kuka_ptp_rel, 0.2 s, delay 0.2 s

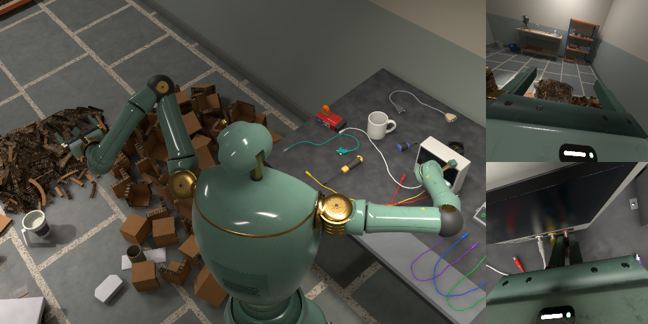R joints 103 83 -118 100 -139 58 51, 493 -549 848, 42 -26 -87, -53 -85 0, 9. L joints 147 19 53 136 -5 -129 112, 121 648 1280, 54 84 -7, 84 -55 -4, 110. Torso joints 278. Base. Camera -728 -370 2421, 57 28 -77, 32 -94 -11

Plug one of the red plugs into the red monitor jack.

R: PTP_REL {A1 -0.15, A2 -0.44, A3 0.03, A4 -0.59, A5 0.35, A6 -0.27, A7 -0.04}
R: GRIP(0.3)
L: PTP_REL {A1 -0.14, A2 -0.12, A3 0.03, A4 0.09, A5 0.00, A6 0.05, A7 0.02}
